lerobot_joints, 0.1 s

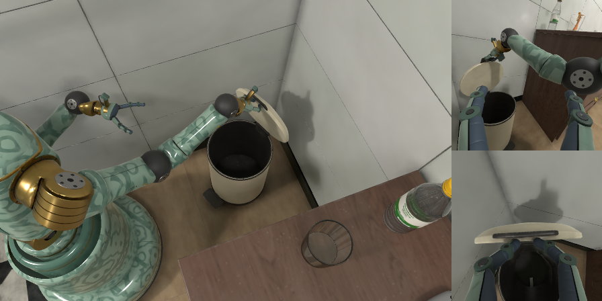R joints 57 5 16 66 -5 -60 87, 643 -299 600, 69 -17 -70, -25 -97 0, 14, tips 0 -13 96, 0 13 97. L joints 13 7 -21 124 68 -55 47, 374 -62 679, 33 -94 -7, -93 -34 13, 83, tips 0 50 96, 0 -49 97. Torso joints 106. Camera 106 -552 1545, 34 23 -91, 55 -83 -1
{"right_j1.pos": 56.8, "right_j2.pos": 4.7, "right_j3.pos": 16.2, "right_j4.pos": 65.6, "right_j5.pos": -4.6, "right_j6.pos": -60.3, "right_j7.pos": 86.8, "right_grip.pos": 17, "right_thumb_x.pos": 0.0, "right_thumb_y.pos": -12.6, "right_thumb_z.pos": 96.4, "right_index_x.pos": 0.0, "right_index_y.pos": 12.6, "right_index_z.pos": 97.1, "left_j1.pos": 13.3, "left_j2.pos": 7.4, "left_j3.pos": -20.7, "left_j4.pos": 124.1, "left_j5.pos": 67.9, "left_j6.pos": -55.2, "left_j7.pos": 47.1, "left_grip.pos": 100, "left_thumb_x.pos": 0.0, "left_thumb_y.pos": 49.7, "left_thumb_z.pos": 96.4, "left_index_x.pos": 0.0, "left_index_y.pos": -49.4, "left_index_z.pos": 96.7, "t1.pos": 105.6}

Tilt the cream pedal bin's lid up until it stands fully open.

{"right_j1.pos": 58.0, "right_j2.pos": 4.7, "right_j3.pos": 15.9, "right_j4.pos": 70.9, "right_j5.pos": -4.4, "right_j6.pos": -65.5, "right_j7.pos": 86.6, "right_grip.pos": 17, "right_thumb_x.pos": 0.0, "right_thumb_y.pos": -12.6, "right_thumb_z.pos": 96.4, "right_index_x.pos": 0.0, "right_index_y.pos": 12.5, "right_index_z.pos": 97.1, "left_j1.pos": 14.8, "left_j2.pos": 9.6, "left_j3.pos": -22.5, "left_j4.pos": 125.9, "left_j5.pos": 67.3, "left_j6.pos": -53.1, "left_j7.pos": 49.6, "left_grip.pos": 100, "left_thumb_x.pos": 0.0, "left_thumb_y.pos": 49.7, "left_thumb_z.pos": 96.4, "left_index_x.pos": 0.0, "left_index_y.pos": -49.4, "left_index_z.pos": 96.7, "t1.pos": 84.9}
